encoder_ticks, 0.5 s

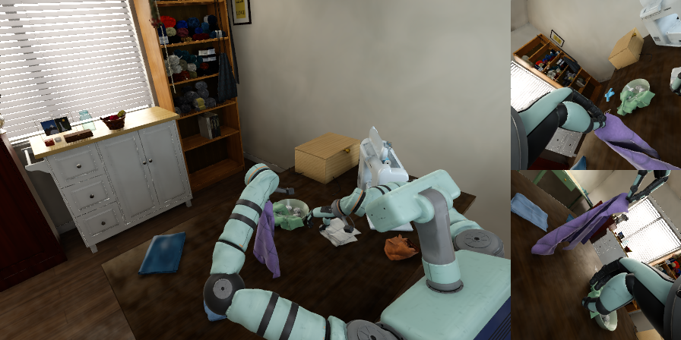R joints 100 55 -54 124 80 -97 86, 564 -33 167, 28 1 -96, 82 51 24, 23, tips 12 21 104, 18 57 105, 4 57 105. L joints 116 68 -53 95 109 -86 53, 639 123 318, 19 -11 -97, -84 49 -22, 0, tips 12 -37 104, 18 -42 105, 2 -39 106. Torso joints 77. Base. Camera -24 540 845, 76 -44 -47, -54 -84 -8
3181,2671,1431,3454,2962,939,3022,23,12,21,104,18,57,105,4,57,105,3365,2818,1445,3134,3287,1074,2656,0,12,-37,104,18,-42,105,2,-39,106,77,0,0,2048

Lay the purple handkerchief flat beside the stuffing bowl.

3168,2663,1465,3389,2982,998,3015,27,12,19,104,18,59,105,4,60,105,3368,2819,1451,3119,3327,1076,2590,0,13,-43,102,17,-37,103,3,-36,104,76,0,0,2048
